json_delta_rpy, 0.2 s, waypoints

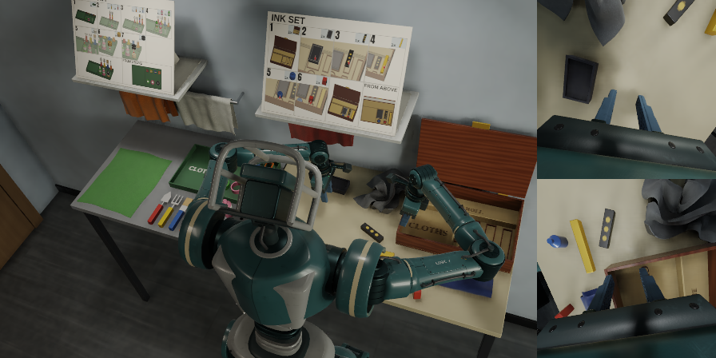R 461 -226 104, -1 20 -98, 100 0 -1, 45. L 496 52 75, 0 -6 -100, -100 0 0, 35. Base. Camera -568 -419 1512, 56 36 -75, 39 -91 -15

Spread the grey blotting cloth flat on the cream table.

{"right": {"position": {"x": 30.1, "y": 34.1, "z": -15.1}, "rotation": {"roll": -1.5, "pitch": -0.6, "yaw": 0.0}, "grip": 0.37}, "left": {"position": {"x": 23.9, "y": -35.8, "z": -11.0}, "rotation": {"roll": -4.7, "pitch": -0.6, "yaw": -0.3}}, "base": {"forward": 0.3, "left": -0.3, "turn_left": 0.0}}
